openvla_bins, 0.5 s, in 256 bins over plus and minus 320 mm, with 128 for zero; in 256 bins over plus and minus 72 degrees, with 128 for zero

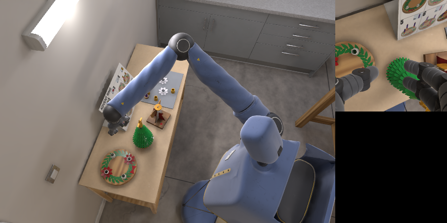R -289 91 1375, -5 29 96, 61 -75 26, 40, tips 0 -32 177, 15 30 178, -15 31 178. Base. Camera 1576, 1 -49 -87

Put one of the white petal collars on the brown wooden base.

141 72 129 133 121 132 67 128 128 128 128 128 128 128 128 128 128 128 128
